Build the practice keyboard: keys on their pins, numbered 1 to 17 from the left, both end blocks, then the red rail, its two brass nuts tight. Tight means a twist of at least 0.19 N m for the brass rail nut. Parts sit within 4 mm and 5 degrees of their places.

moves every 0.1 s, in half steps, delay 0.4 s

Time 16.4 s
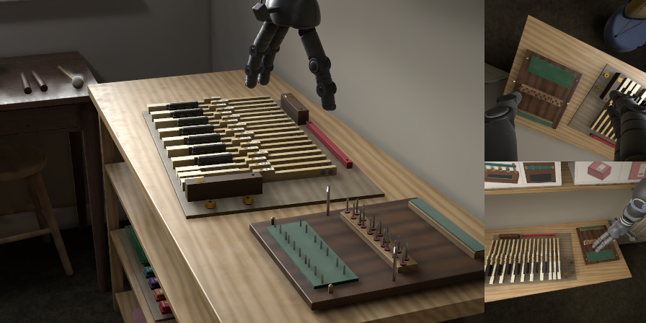C522 R520602590500600500437499577152t500408677i515590678m485590678e426487539

R496496501
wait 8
Rt500501500i500499500m500499500
R496500499t500509500i500491500m500491500
R496504499t500512500i500488500m500488500
R498502500t500511499i500489499m500489499
Rt500508499i500490499m500490499
Rt500506500i500489500m500489500
Rt500506500i500488500m500488500
Rt500506500i500488500m500488500
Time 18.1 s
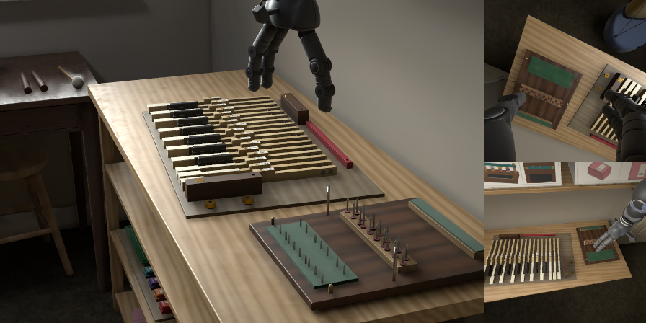C522 R520603590499600500437499577138t500419677i515579679m485579679e426487539

Rt500507500i500488500m500488500
R494496501t500508500i500488500m500488500
R494494501t500509500i500488500m500488500
R494494500t500509500i500488496m500488496
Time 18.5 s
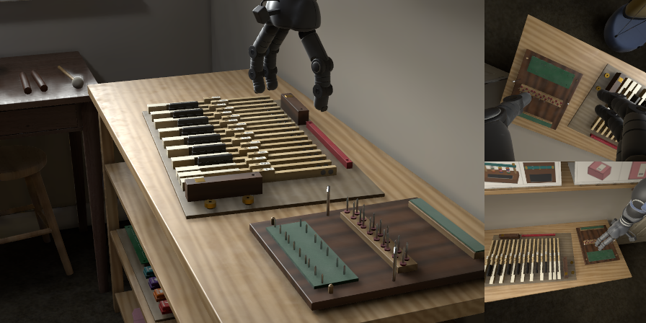C522 R521603590500600500437500577115t500428677i515565678m485565678e426487539

Rt500509500i500488491m500488491
R496496501t500510500i500487484m500487484
Rt500510500i500488487m500488487
Rt500511494i500489492m500489492
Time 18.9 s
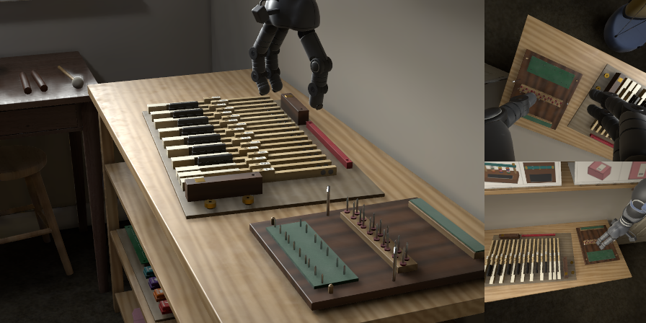C522 R520603590500600500437500577091t500437677i515550678m485550678e426487539

Rt500512488i500490497m500490497
Rt500512484i500489499m500489499 B501501498
Rt500512488i500489500m500489500 B506504490
Rt500509494i500495500m500495500 B514509474
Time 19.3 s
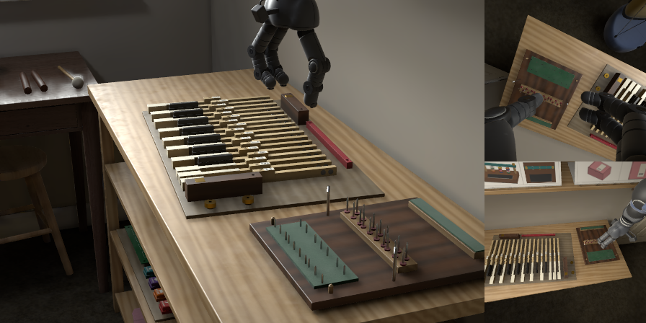C522 R520603590500600500437499577061t500450676i515533662m485533662e425487539

Rt500507498i500496500m500496500 B523513458
Rt500505500 B531517446
Rt500505500 B535520439
Rt500507500 B536521437
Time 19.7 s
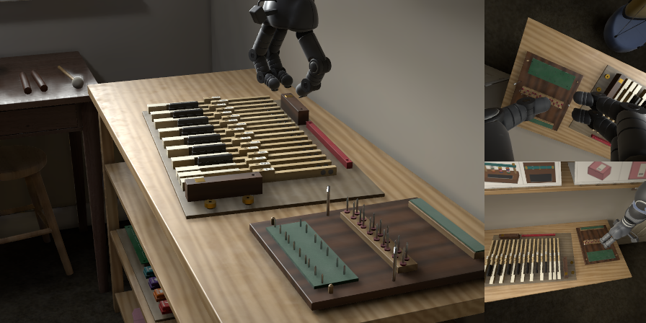C522 R518603584500600500440500580030t500468659i515520660m485520660e422487537

Rt500507500 B535520438
Rt500506500 B530517446
Rt500501499i500498499m500498499 B523514458
Rt500502498i500496498m500496498 B514509475
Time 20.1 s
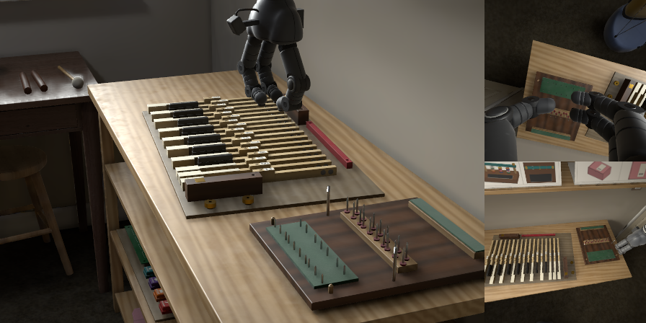C522 R511603564500600500453500588022t500473659i515518660m485518660e411487532

Rt500501500i500500499m500500499
Ri500501501m500501501
Rt500501501i500502501m500502501
hold
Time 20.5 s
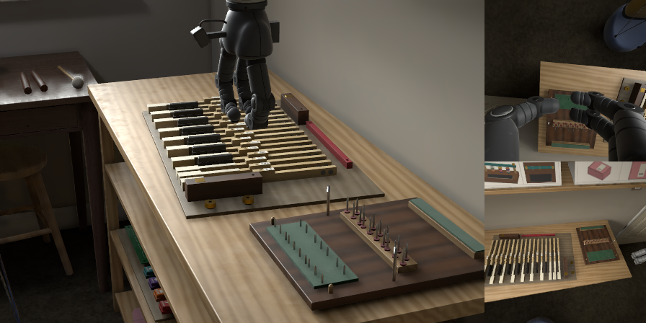C522 R500603545500600501467499594015t500479658i515517660m485517660e394487528

hold
hold
R496496501
R496498499
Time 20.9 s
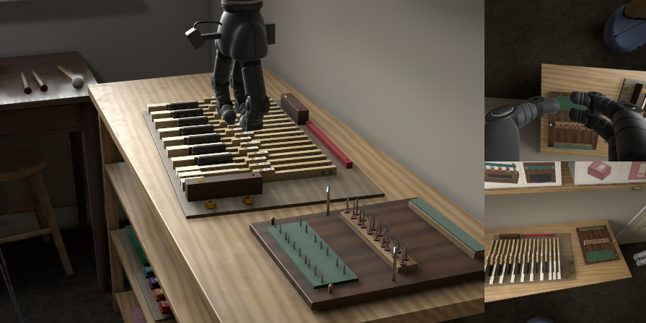C522 R499603543500600501467499594014t500481659i515517660m485517660e393487528

R495498497
R495498497
R493500498501502498500
R493500498
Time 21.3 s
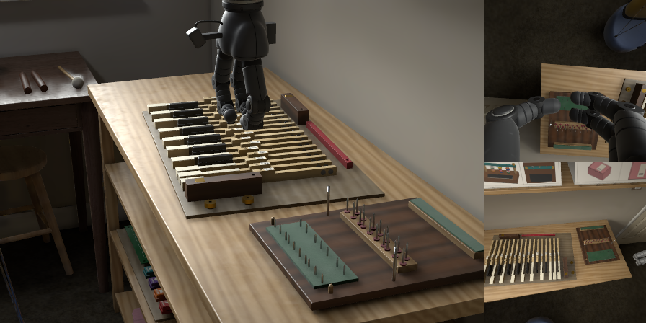C522 R500603544500600500467500594014t500481659i515517660m485517660e393487528

R492502494502502500500
R492502494502504500500
R492504494
R490504494501502498500
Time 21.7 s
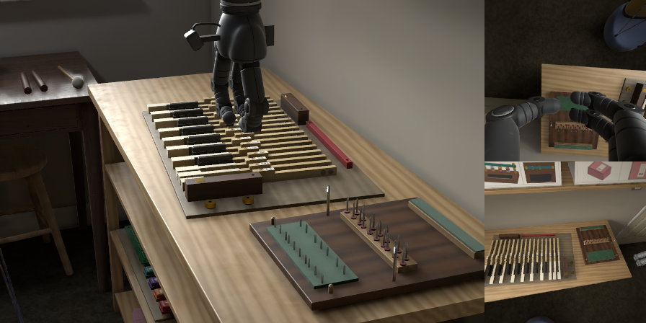C522 R499603543501600501468499595014t500481659i515517660m485517660e392488527

R490504492501504498500
R487506491501504498500
R488508493501504498500
R490508492501504498500
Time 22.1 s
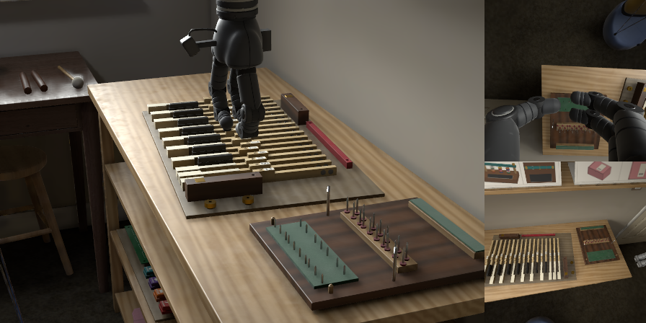C522 R498605541501600502470498595014t500481659i515517660m485517660e391490525

R489510490504504499500
R488512493504504499500
R488514493503504497500
R488514493503504497500
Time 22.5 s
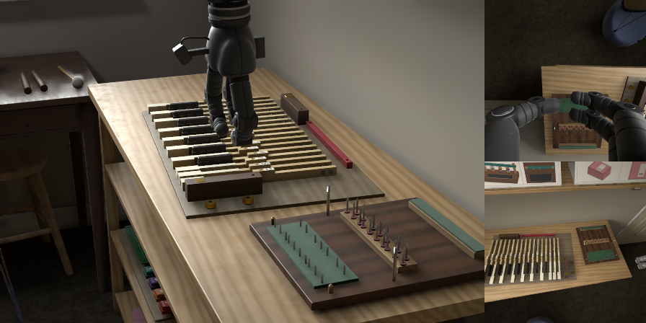C522 R496607539503600504473497596014t500481659i515517660m485517660e387493521

R486514493503504497500
R488516495503506497500
R489518497503506497500
R489522499503504497500
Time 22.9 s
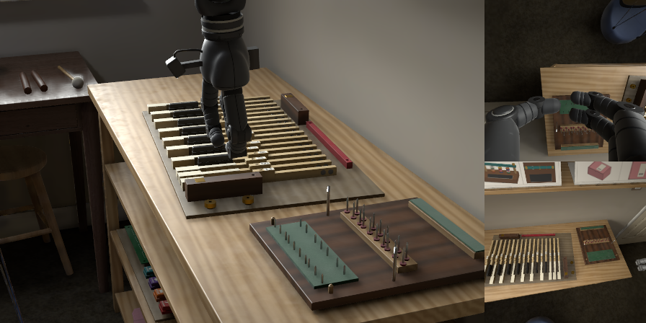C522 R494610537505600507476495597014t500481659i515517660m485517660e384497517

R490522501506504499500e493538479
R490522502506504499500e492542477
R490524502505504497500e493540479
R491524504505506497500e491540480
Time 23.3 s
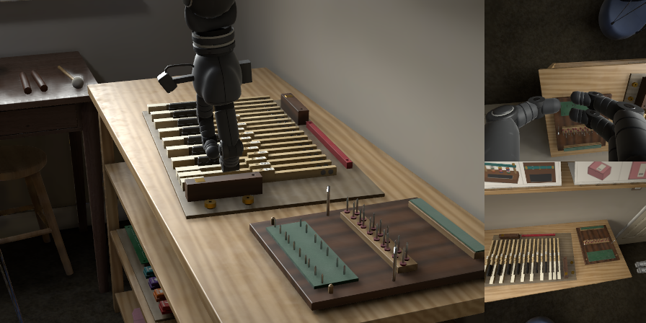C522 R492615536507599509479492598014t500481659i515517660m485517660e380501514

R492526508505506497500e495544481
R493526512505504497500e495544481
R493528514506502499500e497544482
R496528517506504499500e500546484
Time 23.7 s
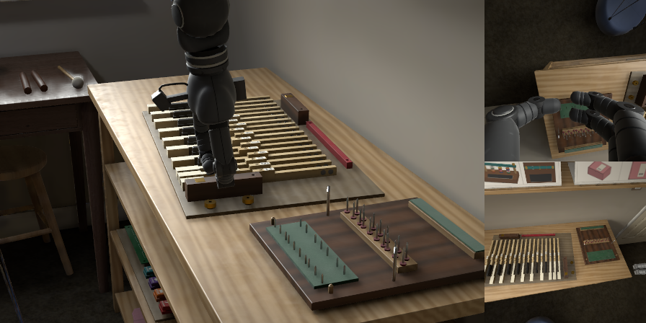C522 R491621536509599513483488598014t500481659i515517660m485517660e377508509

R497530521505504497500e500548484
R498528523505502497500e498546484
R500528525507502496500e500548485
R501528529508502498500e503548487
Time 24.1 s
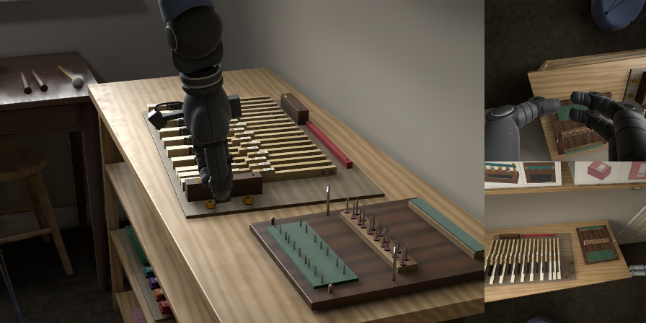C522 R490629539511598518486484598014t500481659i515517660m485517660e374519504

R502528532508502498500e508548490
R504530538508502498500e508550490
R506528540508502498500e510548491
R507528544508502498500e513548493
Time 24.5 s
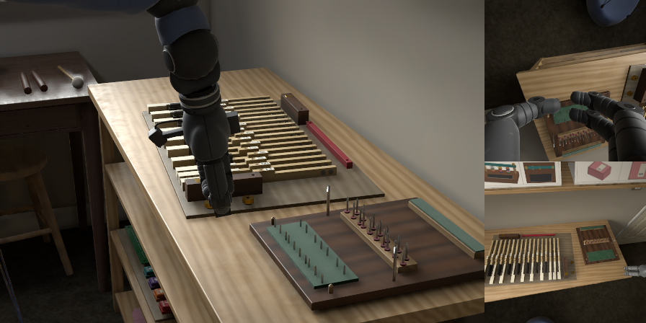C522 R491635543514596522487479597014t500481659i515517660m485517660e374526502

R509526549508502498500e515550494
R508528556508500500500e522554496
R509526558508500500500e525552500
R510526562508500500500e525552500
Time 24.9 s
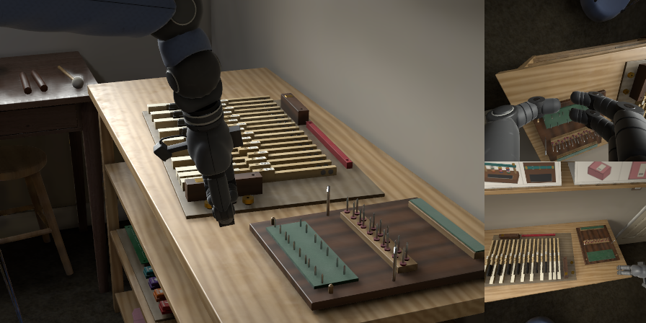C522 R492642552515595528488474596014t500481659i515517660m485517660e375536500

R511522565509500502500e532550504
R513520567509498502500e534544506
R511520567508498500500e536546511
R512514571508498500500e536542511
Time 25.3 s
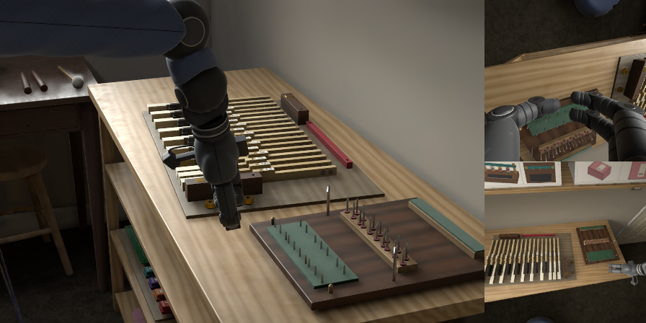C522 R495649564516593534489468594014t500481659i515517660m485517660e379547499

R513510573506498500500e540538512
R513510575506496500500
R514506577506496500500
R512502578506496500500
